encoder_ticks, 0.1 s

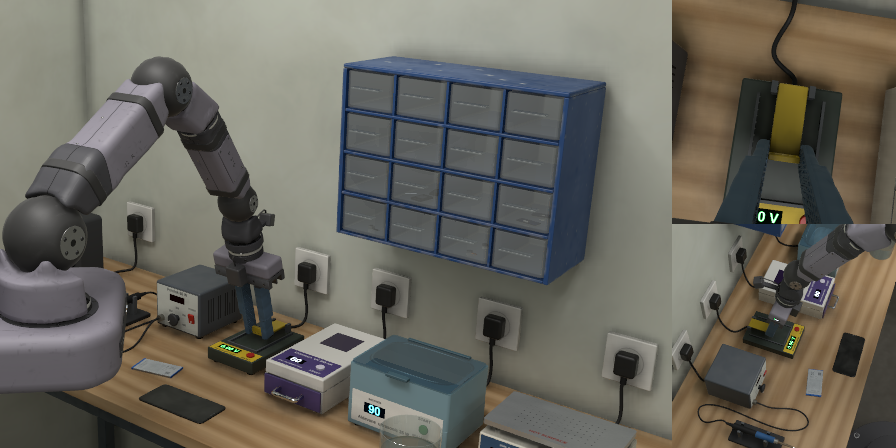R joints -51 49 96 -4 22 10, 389 396 54, 17 17 -97, 71 -71 0, 30. Torso joints 910. Camera 223 -1215 772, 18 94 -30, 98 -17 4
1467,2602,3137,2002,2299,2157,30,910

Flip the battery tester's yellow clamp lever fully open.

1466,2598,3136,2002,2304,2157,28,910
